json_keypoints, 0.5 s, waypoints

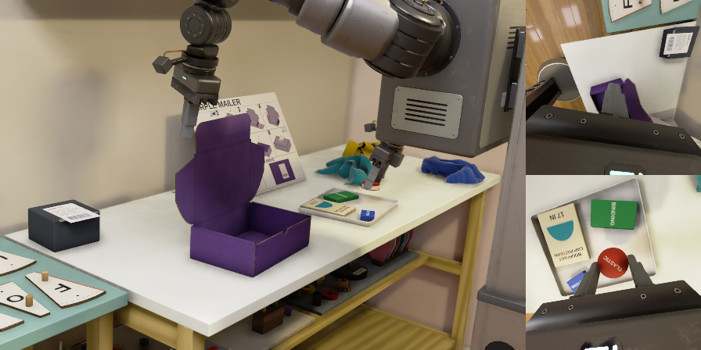R 444 -494 877, 33 2 -94, 7 -100 0, 50. L 487 256 1113, 17 1 -99, 91 -40 15, 0. Camera -382 1250 1390, 55 -80 -26, -81 -58 6
{"right": {"points": [404.4, -497.1, 990.2, 441.4, -459.0, 876.9, 446.1, -529.3, 876.8]}, "left": {"points": [466.2, 255.4, 1230.9, 495.7, 252.4, 1114.2, 477.6, 260.4, 1111.1]}}

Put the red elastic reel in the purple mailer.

{"right": {"points": [415.1, -404.0, 1048.6, 452.1, -367.1, 935.3, 456.6, -435.3, 935.2]}, "left": {"points": [466.0, 256.1, 1230.8, 495.7, 253.0, 1114.1, 477.4, 261.1, 1111.0]}}
